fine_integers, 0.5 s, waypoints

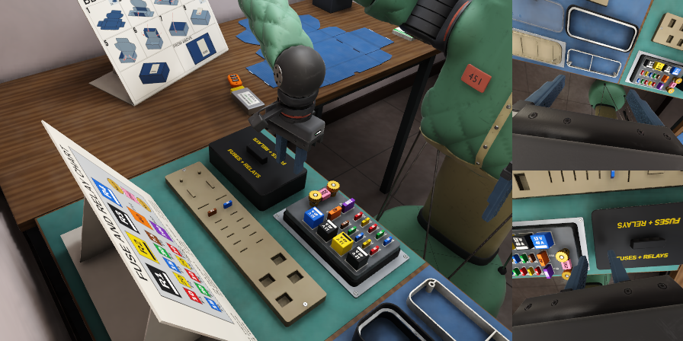R 620 -147 102, 0 0 -100, 14 -99 0, 36. L 615 283 279, 0 0 -100, 0 -100 0, 110. Camera 1098 323 686, -47 -57 -68, -79 61 3
61953,-14689,10153,-31330,-2260,75,3628,61524,28283,27871,31415,17,-33,11000

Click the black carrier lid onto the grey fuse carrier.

62480,-21474,9886,-26541,-16812,99,3628,61498,28233,27882,31416,15,-45,11000
